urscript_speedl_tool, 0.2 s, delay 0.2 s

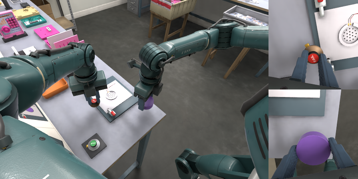R 61 461 332, 0 100 -1, 54 0 84, 58. L -135 457 329, 1 100 0, 95 -1 32, 20. Base. Camera 1328, 3 76 65, 100 -4 0

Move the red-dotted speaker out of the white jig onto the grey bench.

speedl(in_tool([0.000, 0.000, 0.000, 0.00, 0.00, 0.00]), a=5) # right
rq_move(144) # right
speedl(in_tool([-0.038, -0.099, 0.096, 0.02, -0.04, -0.39]), a=5) # left
rq_move(255) # left
set_base([0.000, 0.000, 0.00])
